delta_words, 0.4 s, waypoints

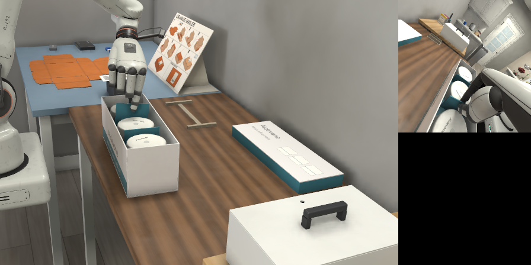R -175 498 1306, -7 99 -11, 24 -9 -97, 0, tips 22 55 176, 23 74 178, 9 64 89, -14 61 80, -31 59 72. Base. Camera 655, 2 41 91, 100 -5 0

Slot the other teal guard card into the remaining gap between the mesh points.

R right 1 down 6 near 2t502514496i502487495m500500500r500500499l501500500 B500500500
